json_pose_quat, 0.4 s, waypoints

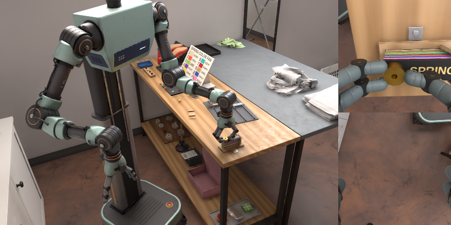R 347 -385 146, 0 0 -100, 0 100 0, 126, tips 0 -75 146, 12 74 147, -12 74 147. L 491 202 57, -1 0 -100, 56 83 0, 18, tips 0 19 129, 12 -16 131, -12 -15 130. Base. Camera 1056 -906 976, -55 66 -51, 79 60 -7
{"right": {"position": [0.347, -0.385, 0.146], "rotation": [0.001, 0.000, -1.000, -0.001], "gripper": 0.126, "thumb": [0.000, -0.075, 0.146], "index": [0.012, 0.074, 0.147], "middle": [-0.012, 0.074, 0.147]}, "left": {"position": [0.491, 0.202, 0.057], "rotation": [0.003, -0.295, -0.956, -0.001], "gripper": 0.018, "thumb": [0.000, 0.019, 0.129], "index": [0.012, -0.016, 0.131], "middle": [-0.012, -0.015, 0.130]}, "base": [0.000, 0.000, 0.000]}

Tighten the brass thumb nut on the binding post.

{"right": {"rotation": [0.001, 0.000, -1.000, 0.000]}, "left": {"position": [0.492, 0.202, 0.058], "rotation": [0.001, -0.621, -0.784, -0.001], "gripper": 0.021, "thumb": [0.000, 0.022, 0.130], "index": [0.012, -0.019, 0.131], "middle": [-0.012, -0.017, 0.131]}}
